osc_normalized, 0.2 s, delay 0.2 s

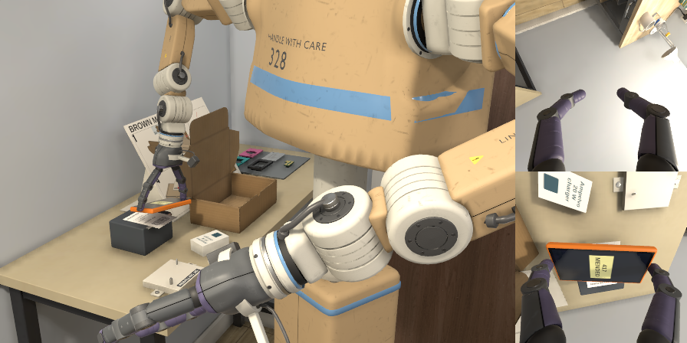R 144 -493 125, 19 -2 -98, 90 41 17, 126, tips 0 -80 143, 0 80 143. L 507 263 331, 71 -52 -47, 70 53 48, 47, tips 0 33 146, 0 -32 147. Base. Camera 665 730 666, -52 -79 -33, -83 55 0

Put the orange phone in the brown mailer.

[-0.317, -0.095, -0.013, -0.057, 0.042, 0.013, -1.00, 0.000, -0.026, -0.007, 0.000, 0.038, -0.006, 0.000, 0.000, 0.000, 0.000, 0.000, 0.000, 0.25, 0.000, 0.000, 0.000, 0.000, 0.000, 0.000, 0.000, 0.000, 0.000]
